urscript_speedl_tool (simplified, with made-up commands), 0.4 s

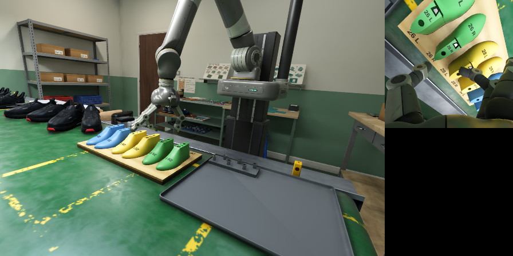R -106 206 722, -3 100 -1, -93 -3 -37, 62, tips 0 -53 176, 30 125 157, 0 32 161, -30 121 160. Base. Camera 317, 2 26 97, 100 -7 0

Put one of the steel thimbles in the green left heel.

speedl(in_tool([0.118, -0.097, -0.001, -0.02, 0.03, -0.69]), a=5)
rq_move(194)
set_thumb([0.000, 0.036, -0.045])
set_index([0.000, 0.000, 0.000])
set_middle([0.000, -0.013, -0.002])
set_ring([0.000, 0.000, 0.000])
set_base([0.000, 0.000, 0.000])
